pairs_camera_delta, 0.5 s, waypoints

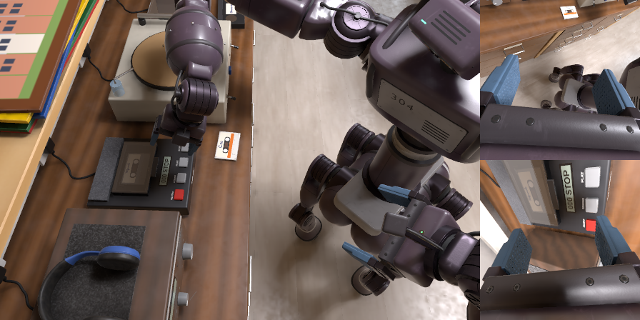R -161 -43 881, -42 49 76, 91 26 34, 82. L 201 95 552, -52 -20 83, 57 -80 16, 94. Camera 892, 0 -55 -83

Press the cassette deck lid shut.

R: position x=-1 y=+0 z=+0 rotation rx=-0.3 ry=+0.1 rz=+0.0 grip=+11 | L: position x=+0 y=+0 z=+0
